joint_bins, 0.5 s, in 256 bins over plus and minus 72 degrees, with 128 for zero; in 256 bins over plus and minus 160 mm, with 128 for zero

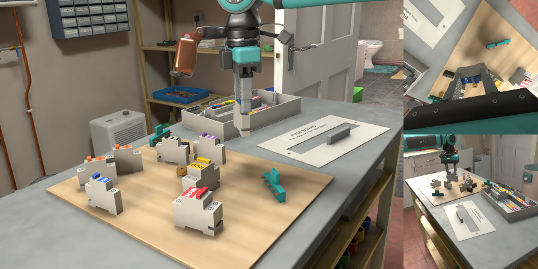R joints -21 7 85 0 88 -31, 684 237 163, 0 1 -100, -78 62 1, 42. Base. Camera 235 829 377, 65 -67 -35, -73 -68 -6

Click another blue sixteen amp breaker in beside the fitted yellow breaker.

144 137 116 128 131 94 76 128 128 128
